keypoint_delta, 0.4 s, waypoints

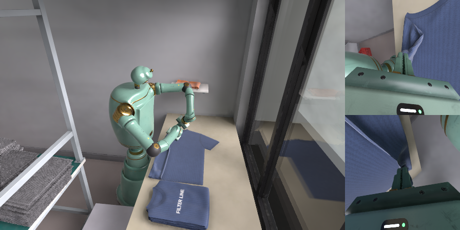R -5 964 1433, -19 69 70, -78 -54 32, 2. L 45 934 1546, -50 73 47, 65 67 -35, 3. Base. Camera 1877, 0 47 88, 100 -1 0

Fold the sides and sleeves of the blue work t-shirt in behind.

R526528494486490506494493503 L527533495494493504501499501 B500500500
